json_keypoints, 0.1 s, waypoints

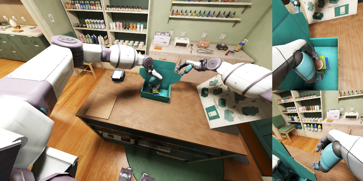R 815 -175 178, -8 61 -79, 99 17 3, 36, tips 21 30 153, 30 86 154, 6 86 154. L 683 5 80, -24 7 -97, -48 86 18, 44, tips 22 -25 153, 30 -91 155, 6 -88 153. Base. Head 14 49. Camera 110 19 660, 64 16 -75, 25 -97 0
{"right": {"points": [824.7, -248.4, 272.9, 787.0, -180.1, 177.5, 842.2, -170.6, 178.9], "thumb": [21.4, 29.6, 153.1], "index": [30.1, 86.1, 154.4], "middle": [6.0, 86.1, 154.3]}, "left": {"points": [711.2, -4.2, 196.7, 667.6, 31.8, 86.2, 698.3, -22.6, 74.6], "thumb": [21.8, -25.4, 153.3], "index": [29.9, -91.0, 154.8], "middle": [5.9, -87.7, 153.3]}, "base": [0.0, 0.0, 0.000], "head": [0.251, 0.848]}

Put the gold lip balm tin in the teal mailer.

{"right": {"points": [825.3, -247.1, 273.7, 787.9, -178.8, 178.3, 842.6, -169.3, 179.7], "thumb": [21.6, 30.1, 153.2], "index": [30.2, 85.3, 154.7], "middle": [6.0, 86.7, 154.3]}, "left": {"points": [712.9, -3.2, 189.7, 666.9, 35.7, 80.4, 699.6, -22.8, 67.2], "thumb": [21.8, -25.0, 153.2], "index": [29.4, -90.9, 154.8], "middle": [5.1, -99.0, 157.2]}, "base": [-0.1, 0.1, 0.000], "head": [0.249, 0.846]}
